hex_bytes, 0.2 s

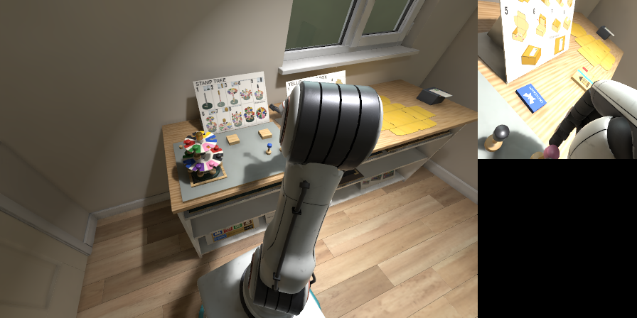R 282 584 646, 0 100 0, 82 0 58, 6, tips 21 46 176, 23 84 179, 9 62 98, -14 57 87, -30 56 78. Camera 688, 0 72 69, 100 0 0

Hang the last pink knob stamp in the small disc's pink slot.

8AE5F57497F4800720FFF8008008008008008008018027D680280C7D27F780C7E2
